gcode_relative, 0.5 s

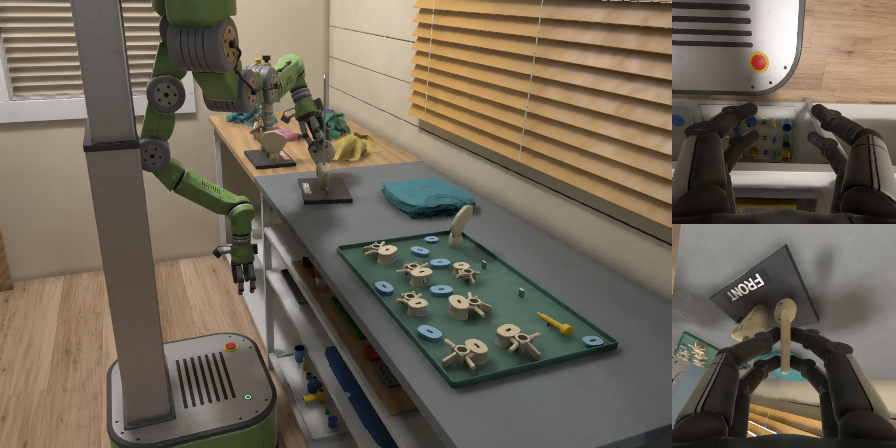R 465 187 872, 21 -49 -85, 65 72 -25, 2, tips 19 -8 146, 18 10 146, -18 9 145, -18 -9 145. L 207 189 437, 0 0 -100, 0 100 0, 59, tips 18 38 146, 18 -38 147, -18 -38 146, -18 38 147. Base. Camera -90 -1402 1320, 33 86 -39, 94 -35 2

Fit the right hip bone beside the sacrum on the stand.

T1 G91 G1 X0.0 Y0.1 Z-11.9 A0.0 B0.0 C0.0 S0.0
T2 G91 G1 X0.0 Y0.0 Z0.0 A0.0 B0.0 C0.0 S59.5
